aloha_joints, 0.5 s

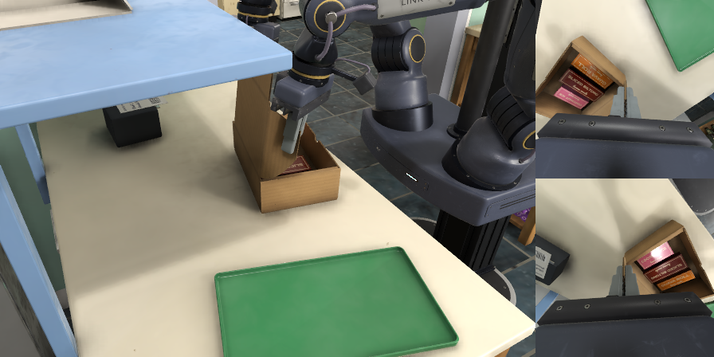R joints -17 23 1 85 -21 68 -25, 513 -146 163, 19 5 -98, -74 67 -11, 2. L joints -11 28 5 78 -21 70 -35, 545 147 161, 18 -9 -98, 82 57 9, 2. Torso joints 368. Base. Camera 830 719 542, -32 -75 -58, -92 40 -1
[-0.195, 0.488, 0.091, 1.355, -0.362, 1.215, -0.614, 0.02, -0.291, 0.400, 0.009, 1.488, -0.372, 1.180, -0.444, 0.02, 0.368, 0.000, 0.000, 0.000]

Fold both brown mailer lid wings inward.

[-0.370, 0.458, -0.042, 1.448, -0.369, 1.157, 0.125, 0.00, -0.493, 0.412, -0.120, 1.536, -0.395, 1.162, 0.407, 0.00, 0.368, 0.000, 0.000, 0.000]
